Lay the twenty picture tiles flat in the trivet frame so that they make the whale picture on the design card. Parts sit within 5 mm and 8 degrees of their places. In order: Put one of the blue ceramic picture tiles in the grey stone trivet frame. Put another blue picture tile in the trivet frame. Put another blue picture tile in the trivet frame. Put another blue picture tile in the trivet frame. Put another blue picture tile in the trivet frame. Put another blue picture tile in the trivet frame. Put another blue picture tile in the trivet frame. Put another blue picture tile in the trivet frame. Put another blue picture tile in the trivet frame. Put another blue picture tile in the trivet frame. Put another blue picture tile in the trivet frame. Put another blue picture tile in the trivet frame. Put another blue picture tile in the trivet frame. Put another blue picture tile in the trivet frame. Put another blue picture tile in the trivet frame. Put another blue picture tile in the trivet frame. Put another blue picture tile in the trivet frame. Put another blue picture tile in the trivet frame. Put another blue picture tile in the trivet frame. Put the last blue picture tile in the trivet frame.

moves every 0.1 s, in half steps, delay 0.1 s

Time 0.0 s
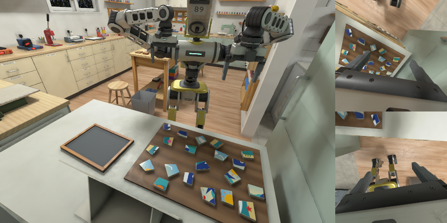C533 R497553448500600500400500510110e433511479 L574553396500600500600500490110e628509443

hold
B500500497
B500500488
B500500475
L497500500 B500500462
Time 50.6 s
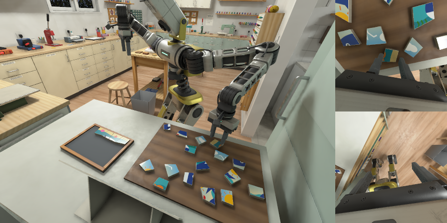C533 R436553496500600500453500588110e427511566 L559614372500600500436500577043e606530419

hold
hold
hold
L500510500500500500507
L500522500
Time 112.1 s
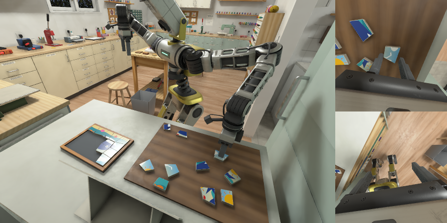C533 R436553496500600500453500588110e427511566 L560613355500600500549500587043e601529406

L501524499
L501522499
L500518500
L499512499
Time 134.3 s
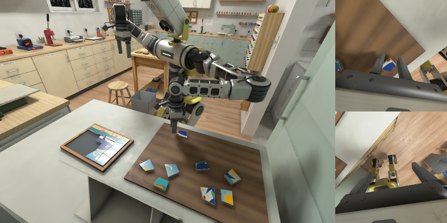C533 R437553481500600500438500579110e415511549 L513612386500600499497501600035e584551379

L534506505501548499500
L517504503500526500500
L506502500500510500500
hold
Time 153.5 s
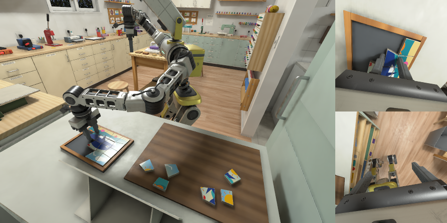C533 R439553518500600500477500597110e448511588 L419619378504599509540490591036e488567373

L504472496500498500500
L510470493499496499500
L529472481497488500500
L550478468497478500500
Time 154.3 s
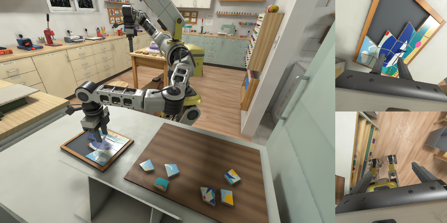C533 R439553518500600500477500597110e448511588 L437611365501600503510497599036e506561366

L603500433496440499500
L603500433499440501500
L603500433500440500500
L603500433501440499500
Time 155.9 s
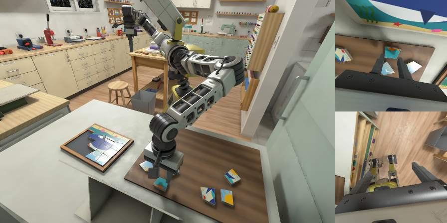C533 R439553518500600500477500597110e448511588 L500613324500600500412500547036e551535370

hold
L499510501500500500515
L500520503
L500524503
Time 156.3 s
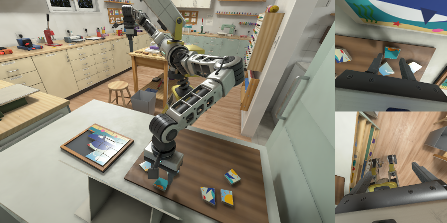C533 R439553518500600500477500597110e448511588 L500616324500600500412500547051e551536369

L499522501
L500518500500498500500
L500512500
L500506500
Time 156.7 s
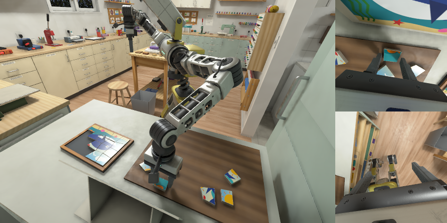C533 R439553518500600500477500597110e448511588 L500619324500600500411500546051e550536369

hold
hold
L500500500500500500485
hold
hold
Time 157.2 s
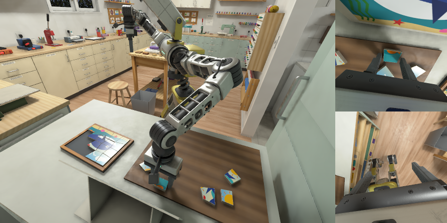C533 R439553518500600500477500597110e448511588 L500620324500600500411500546042e549537369

hold
L500500500500500500494
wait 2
L500490500
L499480501500502500500
L497472503500506500500
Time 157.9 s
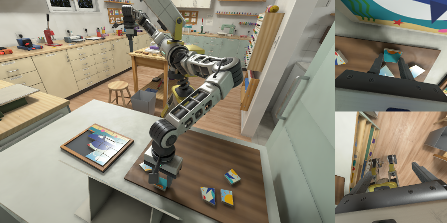C533 R439553518500600500477500597110e448511588 L500618324500600500411500546042e550536369

L489468506500516500500
L471470516500540500500
L451478531500562500500
L429488545500580500500
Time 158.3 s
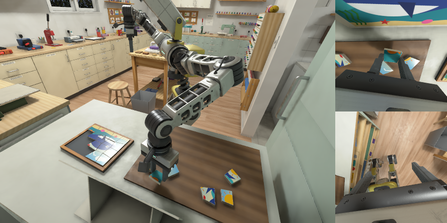C533 R439553518500600500477500597110e448511588 L494612328500600500428500570042e550536369

L411496555500592500500
L399500561500598500500
L395502563500598500500
L395500563501598499500
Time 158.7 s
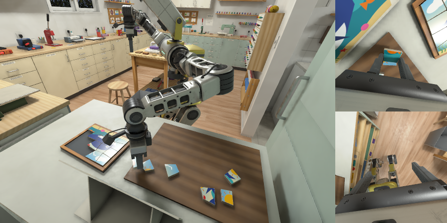C533 R439553518500600500477500597110e448511588 L476611340500600499483501599042e543541366

L397500564501598499500
L397500564501598501500
L395500563501598501500e412546499
L396500561500596500500
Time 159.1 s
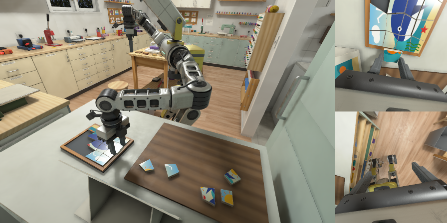C533 R439553518500600500477500597110e448511588 L453611354500600500555500583042e527554363

L395500563499596501500
L397504564501598501500
L398508563500598500500
L399512561499598501500
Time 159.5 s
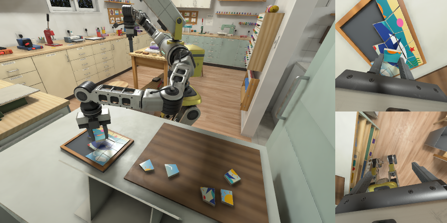C533 R439553518500600500477500597110e448511588 L430612368500600500597500524042e504562366

L405514558500598503500
L422514550501588501500
L440512537500574500500
L465508522499548501500
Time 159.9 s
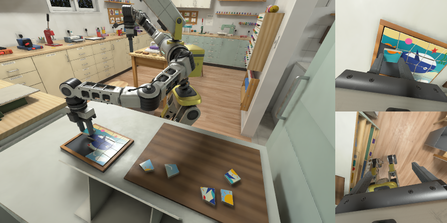C533 R439553518500600500477500597110e448511588 L411615379500600500590500457042e484564375

L485504510499524501500
L494500503501510501500
hold
L500500500500500500500
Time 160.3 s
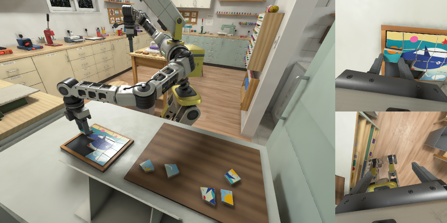C533 R439553518500600500477500597110e448511588 L407615382500600500581500442042e479564378

hold
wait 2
L500504500499500496500
L501506499497500494500
L500508500
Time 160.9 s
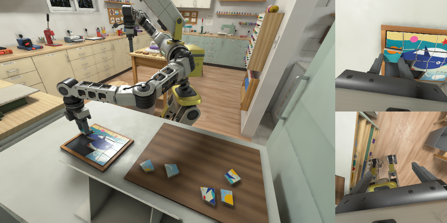C533 R439553518500600500477500597110e448511588 L407616382501600500581499442042e479564379

L501508499499500499500
L504508501
L506506503
L504504501496500496500
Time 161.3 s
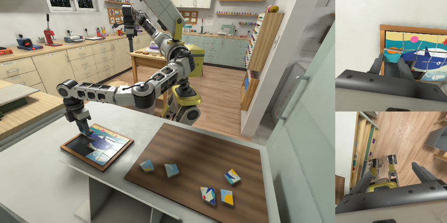C533 R439553518500600500477500597110e448511588 L408617382503600498581497442042e478565379

L503506500494500492500
L500506500
L500506500
L500504500
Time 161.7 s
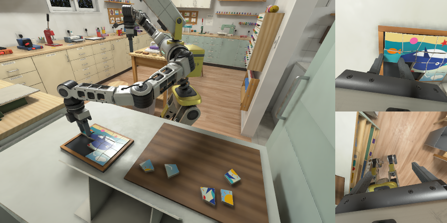C533 R439553518500600500477500597110e448511588 L408619382506600496581492442042e477565380

L500504500
hold
hold
L500502500499500499510
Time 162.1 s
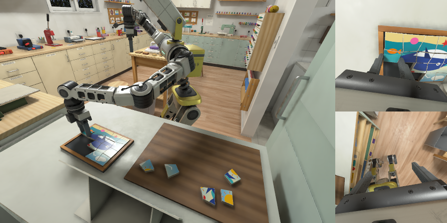C533 R439553518500600500477500597110e448511588 L408619382506600496581492442042e477565380

L500502500499500499503
L500500500500500500500
hold
hold
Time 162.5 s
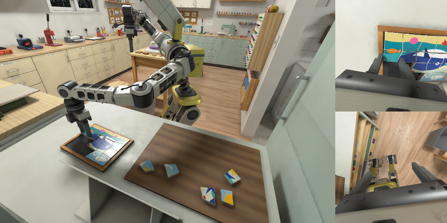C533 R439553518500600500477500597110e448511588 L409619382507600495581492442045e477565380

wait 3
L499492499
L500480500
L504472499
L513470493500496500500
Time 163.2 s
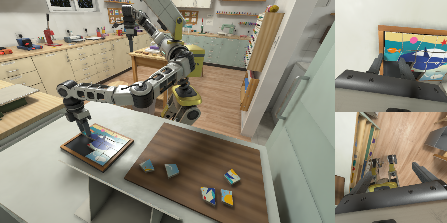C533 R439553518500600500477500597110e448511588 L408618382507600495581492442045e477564380

L534472482501490501500
L556478471501484504500
L583488457503474506500
L599496449504464507500
